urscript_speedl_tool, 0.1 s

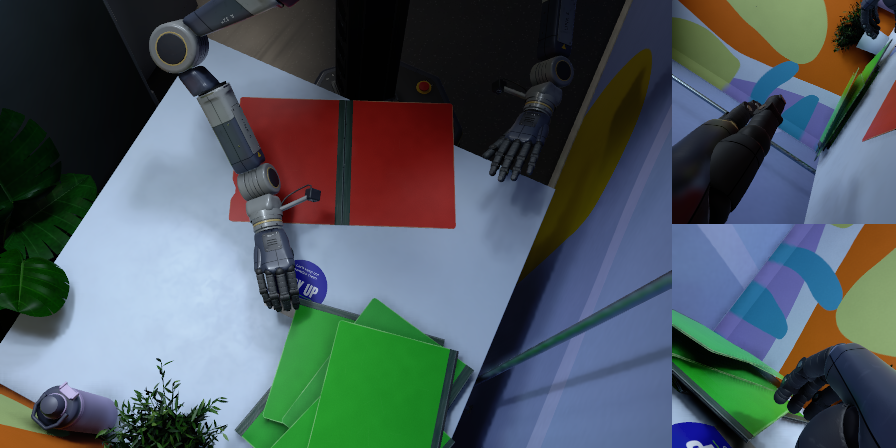R -87 1297 309, 16 69 -70, 15 -72 -67, 40, tips 15 19 124, 21 74 125, 4 74 125, -13 75 122, -27 77 110. L 369 1286 565, -9 62 -78, 53 69 49, 29, tips 55 -104 74, 26 -143 97, 4 -153 102, -18 -145 97, -40 -123 85. Camera 2089, 0 94 34, 100 0 0

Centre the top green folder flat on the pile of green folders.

speedl(in_tool([0.063, 0.009, -0.040, -0.06, -0.13, 0.11]), a=5) # right
rq_move(148) # right
set_thumb([0.000, 0.000, 0.000]) # right
set_index([0.000, 0.000, 0.000]) # right
set_middle([0.000, 0.000, 0.000]) # right
set_ring([0.000, 0.000, 0.000]) # right
set_little([0.000, 0.000, 0.000]) # right
speedl(in_tool([0.000, 0.000, 0.000, 0.00, 0.00, 0.00]), a=5) # left
rq_move(177) # left
set_thumb([0.000, 0.000, 0.000]) # left
set_index([0.000, 0.000, 0.000]) # left
set_middle([0.000, 0.000, 0.000]) # left
set_ring([0.000, 0.000, 0.000]) # left
set_little([0.000, 0.000, 0.000]) # left
